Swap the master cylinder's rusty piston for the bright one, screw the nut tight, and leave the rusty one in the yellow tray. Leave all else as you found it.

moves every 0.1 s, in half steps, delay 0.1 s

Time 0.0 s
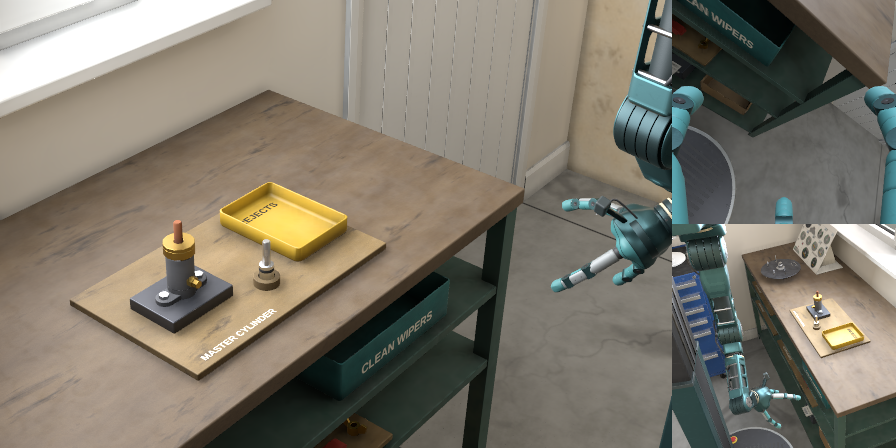C532 R605743614444568548558491581148t500416653i573542653m427542653e608661567

hold
R492494501500502500500t500506500i495497500m505497500
R477486503498504500500t500512500i490494500m510494500
R457474507492508499500t500511500i490494500m510494500
R436462510486514496500t500508500i491495500m509495500
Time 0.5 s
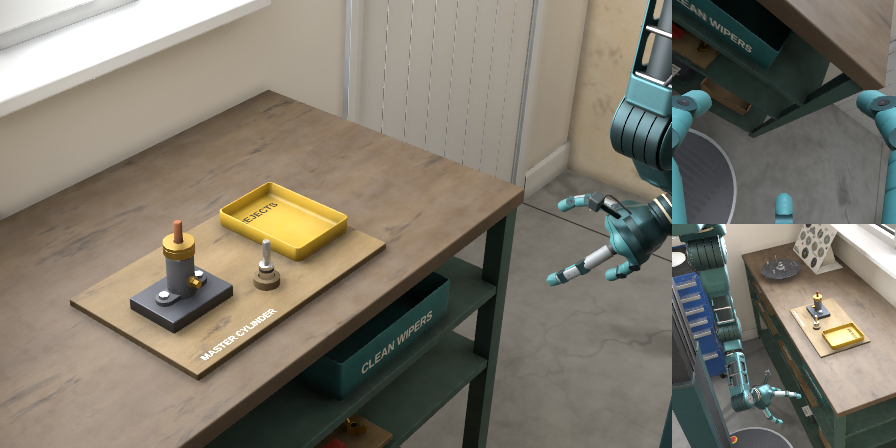C532 R600740615446569548560493579129t500427653i563537653m437537653e605660562

R428454511485518494500t500506500i491495500m509495500
R428452511483520494500t500505500i491495500m509495500
R434452510483520494500t500506500i491495500m509495500
R455466506488512496500t500507500i491495500m509495500
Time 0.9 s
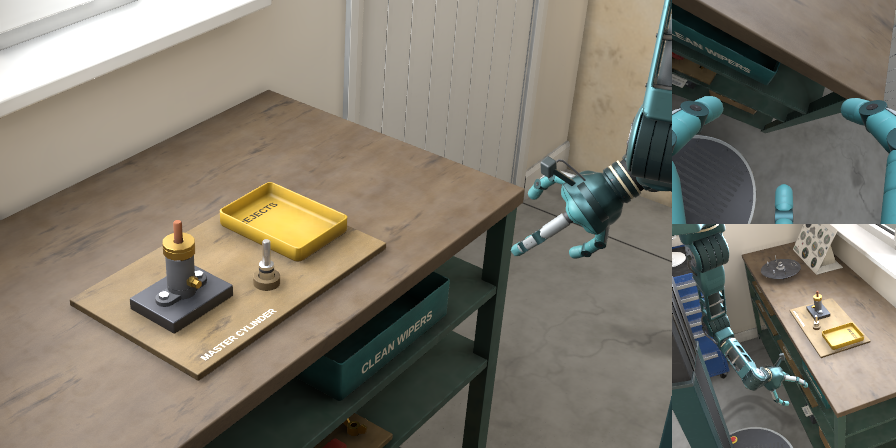C532 R587731617456578545569498572111t500433653i554531653m446531653e606658549

R481486504496504501500t500508500i490494500m510494500
R496498503500502502500t500508500i490494500m510494500
Rt500508500i490494500m510494500
Rt500508500i490494500m510494500
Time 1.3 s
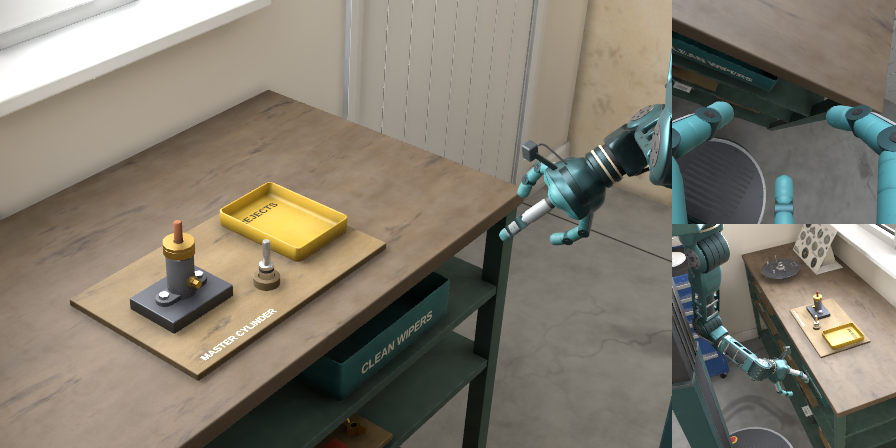C532 R583728617458580544572500569086t500443653i542524653m458524653e612656544

Rt500508500i495497500m505497500
Rt500510500i495497500m505497500
Rt500512500
Rt500506499i490494498m510494498
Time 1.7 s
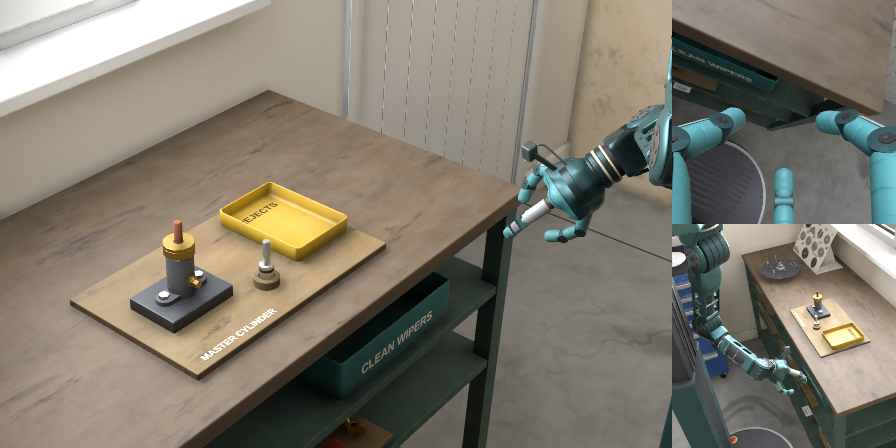C532 R583728617458579544572500569066t500455653i534520653m466520653e612656544

Ri499500499m501500499
R496496514498502500500t500502500
R490490529498504502500
R477480550494510501500
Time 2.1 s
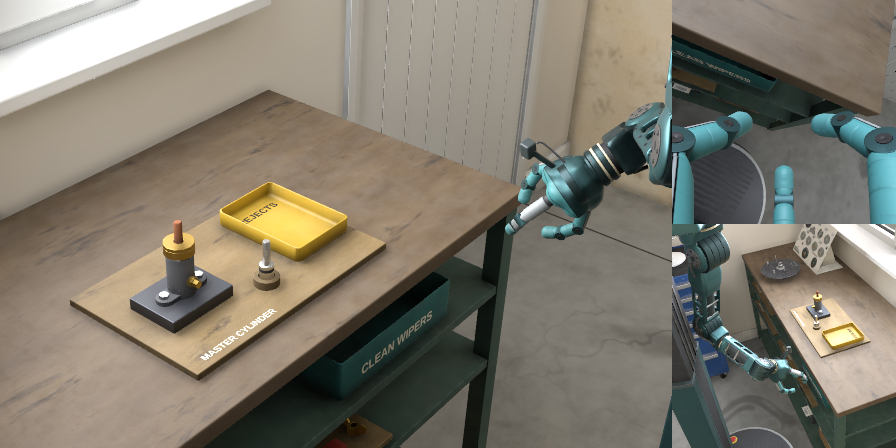C532 R582728619459580544573500568059t500460652i532518652m468518652e612657545

R464468564490516501500
R447454568488522500500
R432444560484524500500
R421436548483522504500
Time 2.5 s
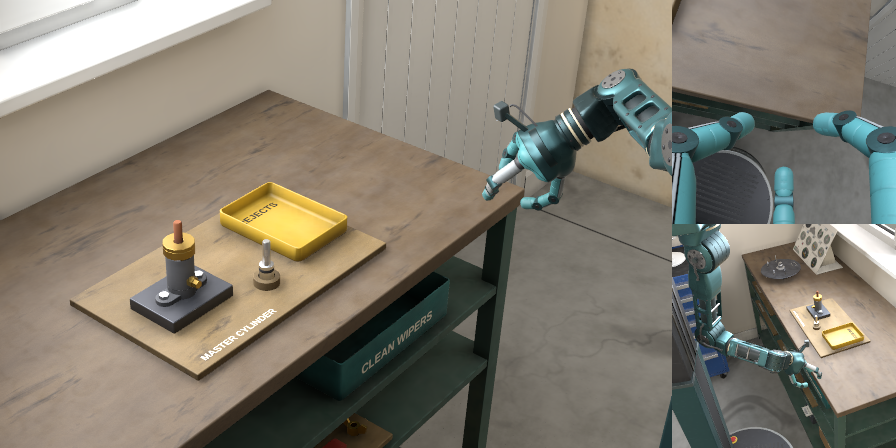C532 R573720632464583542581505558060t500462653i533519652m467519652e618659553

R417434536483522508500
R416434524482522512500
R415434515482522516500
R414434507484522518500
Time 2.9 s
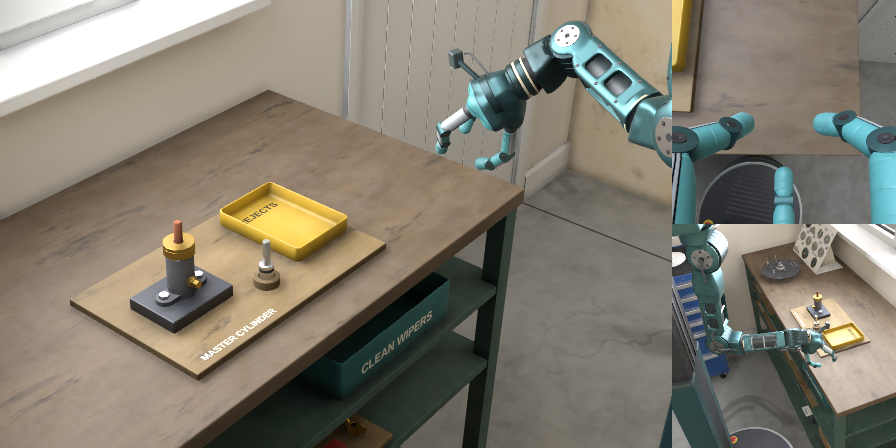C532 R555706639466587537589517542060t500462653i533519652m467519652e620661565

R413434501484520516500
R412436497480520512500
R408436494477522505500
R406440492471524490500
